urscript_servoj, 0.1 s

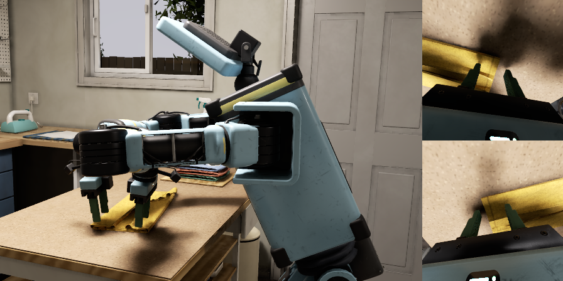R joints 110 -9 -91 58 87 -94 -115, 515 77 885, -9 -11 -99, 5 -99 10, 53. L joints 115 33 -99 126 77 -77 97, 388 82 882, 10 -10 -99, -3 99 -11, 52. Torso joints 411. Base. Camera 8 1218 1291, 16 -98 -15, -99 -17 3
servoj([1.9276, -0.1535, -1.5890, 1.0106, 1.5271, -1.6484, -2.0148]) # right
rq_move(132) # right
servoj([2.0020, 0.5756, -1.7315, 2.2013, 1.3417, -1.3479, 1.6911]) # left
rq_move(134) # left
set_torso([0.411])
set_base([0.000, 0.000, 0.0000])

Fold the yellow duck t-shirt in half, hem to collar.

servoj([1.9124, -0.1718, -1.5949, 0.9950, 1.5155, -1.6364, -2.0091]) # right
servoj([1.9910, 0.5715, -1.7384, 2.1891, 1.3275, -1.3406, 1.6859]) # left
